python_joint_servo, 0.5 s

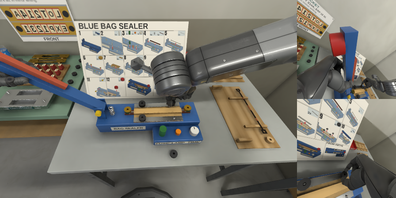R joints 129 26 -112 122 -100 93 -48, 451 -116 87, 0 1 -100, 78 -63 0, 9, tips 14 30 124, 15 63 125, 6 44 68, -10 40 60, -21 40 54. L joints 97 97 -83 117 164 -36 11, 432 270 242, -3 -99 -17, -100 3 0, 16, tips 15 -24 124, 15 -66 126, 6 -45 62, -10 -43 55, -22 -41 51. Torso joints 172. Base. Head -4 40. Camera 166 -4 447, 64 -6 -77, -7 -100 1
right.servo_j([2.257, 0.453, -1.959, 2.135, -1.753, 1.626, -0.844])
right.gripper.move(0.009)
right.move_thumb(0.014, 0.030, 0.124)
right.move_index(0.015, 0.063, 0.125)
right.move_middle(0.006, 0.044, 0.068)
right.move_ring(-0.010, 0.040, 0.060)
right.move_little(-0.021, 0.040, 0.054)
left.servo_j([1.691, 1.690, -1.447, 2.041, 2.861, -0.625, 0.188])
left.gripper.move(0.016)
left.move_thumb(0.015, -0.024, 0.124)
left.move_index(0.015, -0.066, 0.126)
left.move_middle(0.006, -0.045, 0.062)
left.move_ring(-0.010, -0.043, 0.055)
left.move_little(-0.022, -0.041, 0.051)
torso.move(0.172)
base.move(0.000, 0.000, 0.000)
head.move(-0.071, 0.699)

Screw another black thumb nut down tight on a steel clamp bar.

right.servo_j([2.244, 0.214, -2.072, 1.646, -1.106, 1.834, -0.031])
right.gripper.move(0.000)
right.move_thumb(0.016, 0.040, 0.122)
right.move_index(0.017, 0.051, 0.122)
right.move_middle(0.007, 0.044, 0.064)
right.move_ring(-0.010, 0.041, 0.057)
right.move_little(-0.021, 0.041, 0.051)
left.servo_j([1.693, 1.691, -1.441, 2.044, 2.855, -0.625, 0.199])
left.gripper.move(0.001)
left.move_thumb(0.019, -0.039, 0.121)
left.move_index(0.017, -0.051, 0.122)
left.move_little(-0.021, -0.041, 0.051)
torso.move(0.171)
